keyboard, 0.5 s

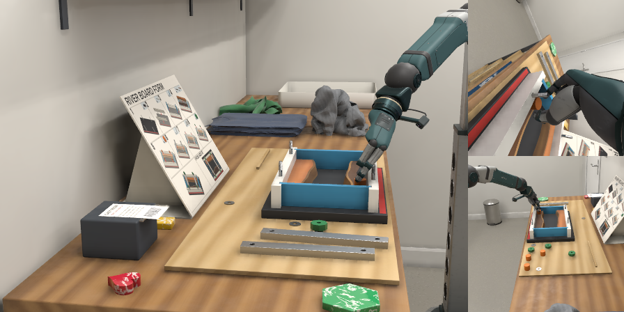R 269 368 1394, -43 90 10, -25 -2 -97, 20, tips 15 22 124, 15 72 126, 6 44 71. Base. Camera 462, 0 23 97, 100 1 0

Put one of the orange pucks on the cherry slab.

> a6 r55 w87 i1 e2 j3 x1 middle 0 -1 3
